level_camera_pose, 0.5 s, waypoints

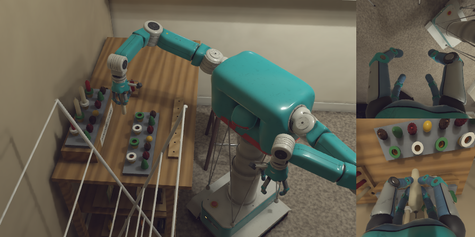R -257 1123 1273, 0 100 0, -84 0 -54, 17, tips 0 -15 123, 15 0 122, 0 15 123, -16 0 122. L 347 1137 813, 1 100 0, -63 1 78, 70, tips 0 42 123, 41 0 123, 0 -41 123, -42 0 123. Base. Camera 2100, 0 70 72, 100 0 0
R436781568500600500416500446017t500500500i500500500m500500500r500500500 L587784453501600500437501578070t500500500i500500500m500500500r500500500 B500500500

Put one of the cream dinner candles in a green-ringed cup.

R447794543499600500414500450002t500509496i490500496m500488494r511500495 L587784453500600500437500578070i501500500m500499500r499500500
